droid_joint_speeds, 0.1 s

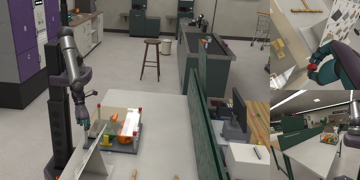R joints 81 47 16 96 -33 4 19, 297 -523 146, 1 2 -100, 51 -86 -1, 18, tips 15 29 124, 24 61 126, 6 62 126, -10 43 55, -22 42 51. Torso joints 829. Base. Camera 722 -1766 964, -10 91 -40, 99 13 4

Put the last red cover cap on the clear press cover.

[0.05, -0.01, 0.05, 0.01, -0.01, 0.02, -0.03, 0.66, 0.001, -0.020, 0.000, 0.001, 0.032, 0.000, -0.003, 0.029, -0.001, 0.003, -0.019, 0.029, 0.000, -0.016, 0.012, 0.000, 0.000, 0.000, 0.00]
